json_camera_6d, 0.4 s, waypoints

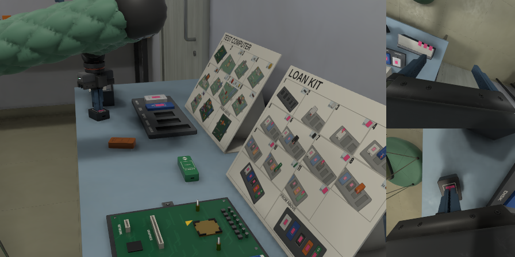R -318 -74 1363, 0 93 36, 74 -25 63, 3. L -530 -510 1608, 0 93 36, -41 -33 85, 110. Camera 466, 0 -93 -36
{"right": {"position": [-0.318, -0.074, 1.363], "rotation": [-0.672, -0.268, 0.690, 0.740, -0.247, 0.625], "gripper": 0.003}, "left": {"position": [-0.530, -0.510, 1.608], "rotation": [-0.911, 0.146, -0.385, -0.411, -0.330, 0.850], "gripper": 0.110}}

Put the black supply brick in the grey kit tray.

{"right": {"position": [-0.318, -0.077, 1.361], "rotation": [-0.672, -0.268, 0.690, 0.741, -0.247, 0.625], "gripper": 0.006}, "left": {"position": [-0.530, -0.511, 1.608], "rotation": [-0.911, 0.147, -0.384, -0.411, -0.331, 0.849], "gripper": 0.110}}
